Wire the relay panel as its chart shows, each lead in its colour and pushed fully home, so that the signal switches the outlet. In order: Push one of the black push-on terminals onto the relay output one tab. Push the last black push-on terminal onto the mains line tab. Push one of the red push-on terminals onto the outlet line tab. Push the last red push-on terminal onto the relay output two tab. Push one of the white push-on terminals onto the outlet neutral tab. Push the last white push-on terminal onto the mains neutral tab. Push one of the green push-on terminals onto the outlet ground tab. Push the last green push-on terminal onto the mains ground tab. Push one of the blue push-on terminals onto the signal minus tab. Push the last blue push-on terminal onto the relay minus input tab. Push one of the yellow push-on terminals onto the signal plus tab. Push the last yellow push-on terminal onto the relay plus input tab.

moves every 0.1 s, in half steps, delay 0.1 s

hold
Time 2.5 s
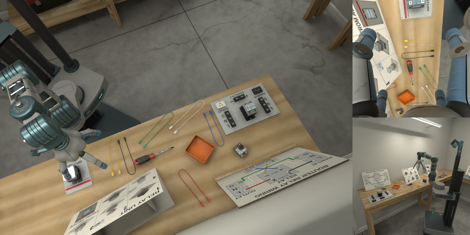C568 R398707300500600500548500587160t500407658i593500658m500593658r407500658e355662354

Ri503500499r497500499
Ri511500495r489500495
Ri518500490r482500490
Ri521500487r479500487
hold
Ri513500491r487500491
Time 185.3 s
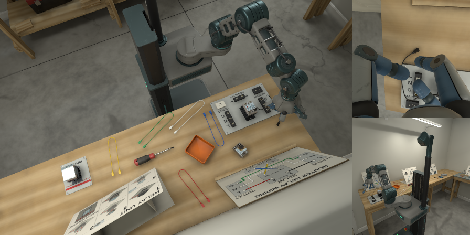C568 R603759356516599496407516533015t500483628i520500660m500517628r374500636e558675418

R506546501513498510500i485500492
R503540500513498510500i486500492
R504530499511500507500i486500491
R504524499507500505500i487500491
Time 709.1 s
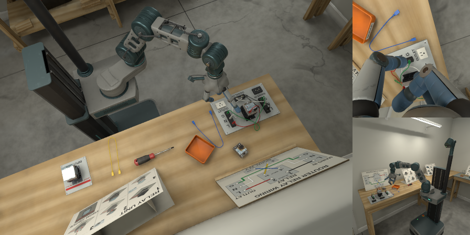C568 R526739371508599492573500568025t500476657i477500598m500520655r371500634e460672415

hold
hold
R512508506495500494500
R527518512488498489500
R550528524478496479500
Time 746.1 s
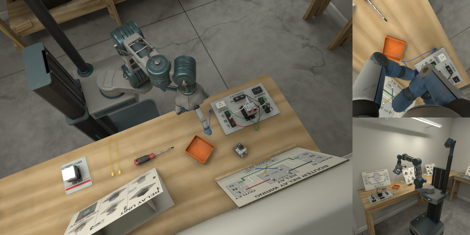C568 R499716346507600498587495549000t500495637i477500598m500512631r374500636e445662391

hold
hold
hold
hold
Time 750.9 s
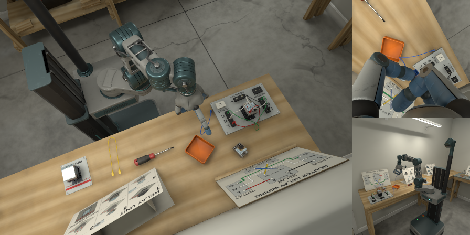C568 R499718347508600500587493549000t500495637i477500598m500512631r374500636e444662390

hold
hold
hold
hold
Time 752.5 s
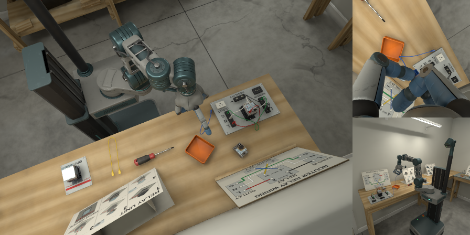C568 R499718347508600500587493549000t500495637i477500598m500512631r374500636e444662390

hold
hold
hold
hold
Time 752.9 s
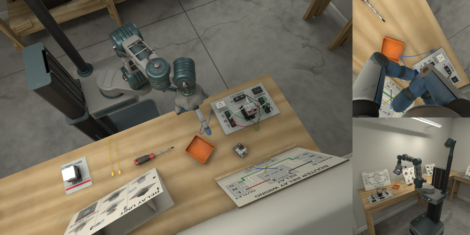C568 R499718347508600500587493549000t500495637i477500598m500512631r374500636e444662390

hold
hold
R497506502
R488516507
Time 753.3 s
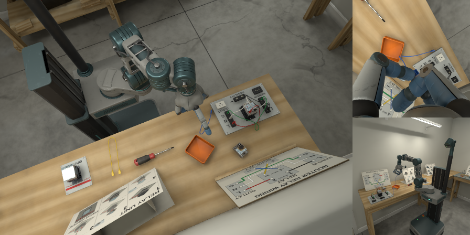C568 R499718347508600500587493549000t500495637i477500598m500512631r374500636e444662390

R474526513498502501500
R461532518497504502500
R451538519497506505500
R451542519497506505500
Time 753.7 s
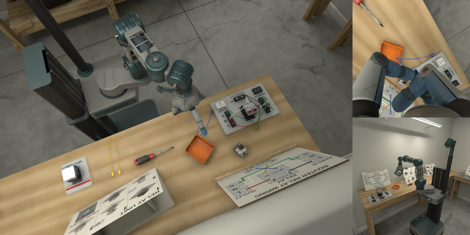C568 R495724349508600500588493547000t500495637i477500598m500512631r374500636e445663403

R453546522495506504500
R459550525494506505500
R464554529494506505500
R469556532494506505500
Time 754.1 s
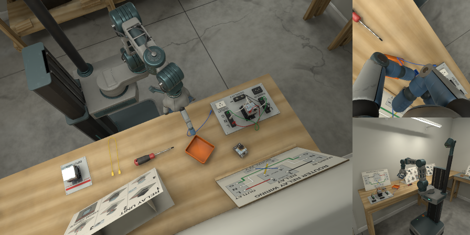C568 R485733353505600498590496544000t500495637i477500598m500512631r374500636e441662414

R472558535494506502500
R476556534493504501500
R482552532493504501500
R486548531493504501500
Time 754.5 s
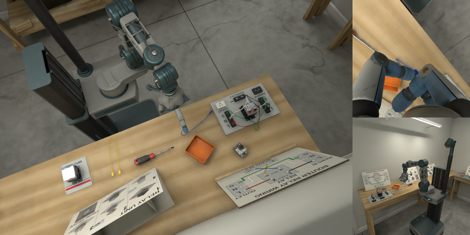C568 R479746360504600494592499540000t500495637i477500598m500512631r374500636e437662422

R491546530492502499500
R492546529490502497500
R495544529490502497500
R497544528492502496500
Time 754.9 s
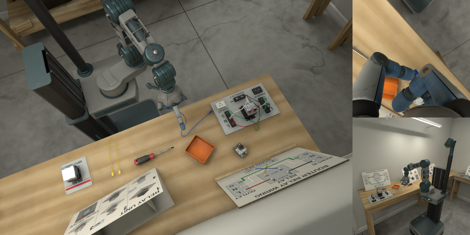C568 R477756366505599488592500538000t500495637i477500598m500512631r374500636e434661427

R496542527492502496500
R494540525492502496500
R496530521493502498500
R498520514
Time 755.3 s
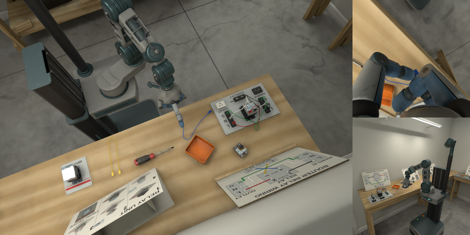C568 R476765372507598482593500537000t500495637i477500598m500512631r374500636e433661429

R499510506499500498500
hold
hold
hold
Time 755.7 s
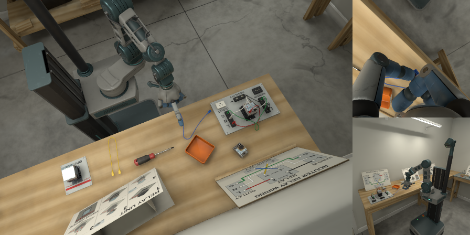C568 R476768373508598481593500536000t500495637i477500598m500512631r374500636e432661430

hold
hold
R500498500
hold
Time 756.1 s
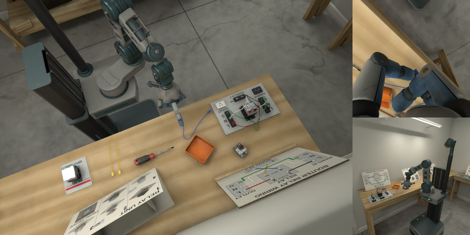C568 R476767373508598481593500536000t500495637i477500598m500512631r374500636e432661430

hold
hold
hold
hold
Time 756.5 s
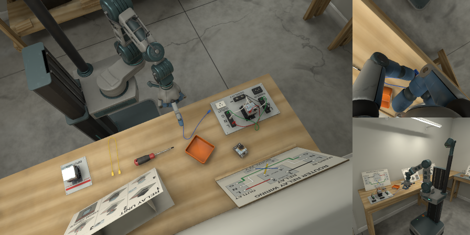C568 R476767373508598481593500536000t500495637i477500598m500512631r374500636e432661430

hold
hold
R499506506494500499500
R499512511489500496500
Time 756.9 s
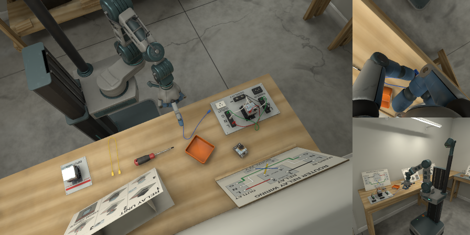C568 R476767373508598481593500536000t500495637i477500598m500512631r374500636e432661430

R499522521478500492500
R498532530471502490500e474506528
R499538537467500488500e480512526
R497540538464500487500e495516522
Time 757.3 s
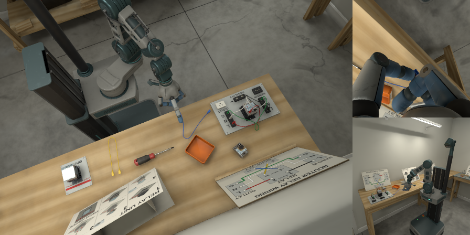C568 R476772377512594468593500536000t500495637i477500598m500512631r374500636e429662434

R499540531464500487500e517522518
R503542526467500488500e534532517
R501540524469500486500e543542522
R503540520470500488500e551554529
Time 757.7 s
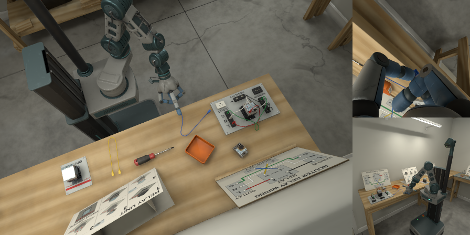C568 R476780383520582447593500536000t500495637i477500598m500512631r374500636e431666438

R505540516471500490500e553566535
R504538512474500490500
R502536509474498490500
R502532503475498491500
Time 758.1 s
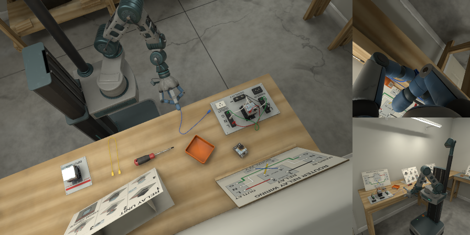C568 R476788386526568432593500536000t500495637i477500598m500512631r374500636e442679444

R501530502478500492500
R500528500481500492500
R500520500485500494500
R500514500492500496500
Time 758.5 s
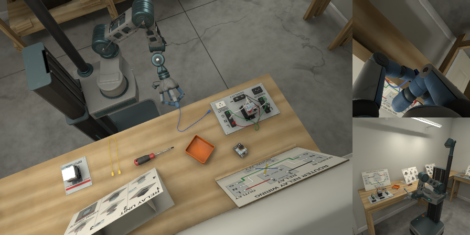C568 R477794386530555422593500536000t500495637i477500598m500512631r374500636e451694452

R500506500496500498500
hold
hold
hold
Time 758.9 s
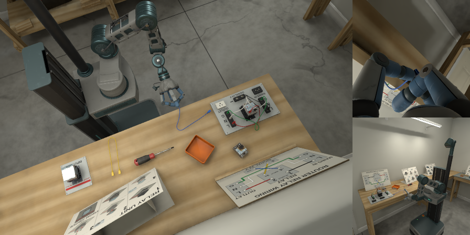C568 R477796386531552420593500536000t500495637i477500598m500512631r374500636e452699454

Rt500499500m500501502
Rt500496500m500503499
Rt500491507m500505504
Rt500492506m500502503
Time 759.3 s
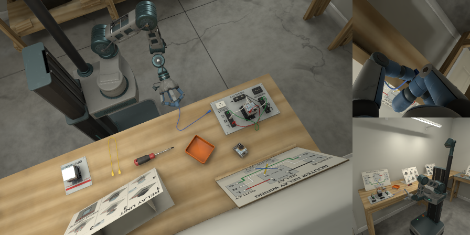C568 R477796386531552420593500536000t500494637i477500598m500513632r374500636e452699454

Rt500497504m500497501
Rt500499503m500497501
hold
Rt500498503m500497500
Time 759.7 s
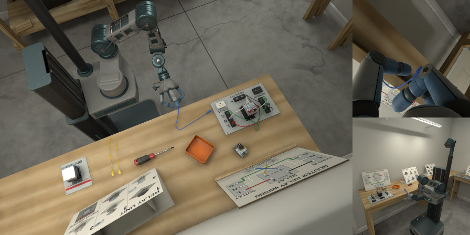C568 R477796386531552420593500536007t500487643i477500598m500513634r374500636e452699454

Rt500498504m500497501
Rt500497504
Rt500497503m500497500
Rt500496504m500497501
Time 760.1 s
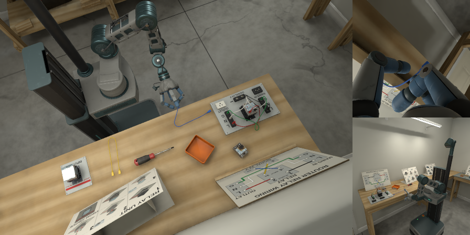C568 R477796386531552420593500536007t500485648i477500598m500510635r374500636e452699454

hold
Rt500497503
Rt500496503m500500501
Rt500496503m500500502
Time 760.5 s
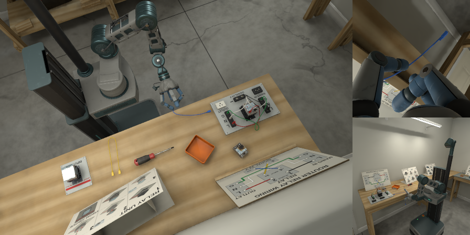C568 R477796386531552420593500536008t500481652i477500598m500508636r374500636e452699454

Rt500496503
Rt500497503m500501502
Rt500497502m500501502
Rm500501502
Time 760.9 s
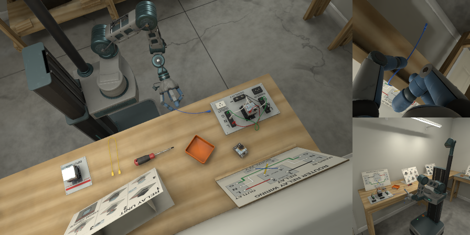C568 R477796386531552420593500536013t500476656i477500598m500508638r374500636e452699454

Rt500499501m500501502
Rm500501502
Rm500501502
Rm500501502
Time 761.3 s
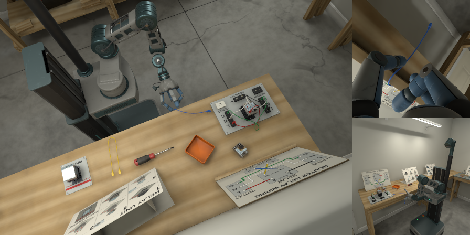C568 R477796386531552420593500536017t500474658i477500598m500509640r374500636e452699454

Rm500502502
Rm500502502
Rm500502502
Rm500501502
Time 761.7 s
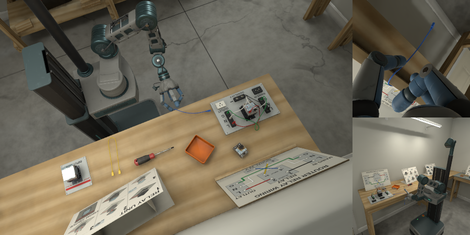C568 R477796386531552420593500536018t500474658i477500598m500511642r374500636e452699454

Rm500501502
Rm500501502
Rm500502502
Rm500502502
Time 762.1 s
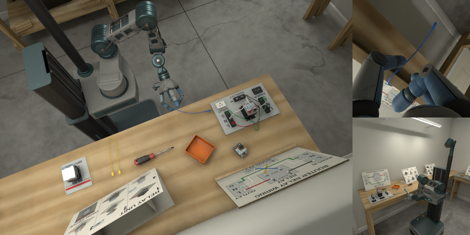C568 R477796386531552420593500536020t500474658i477500598m500513645r374500636e452699454

Rm500502502
hold
Rm500501502
Rm500501502
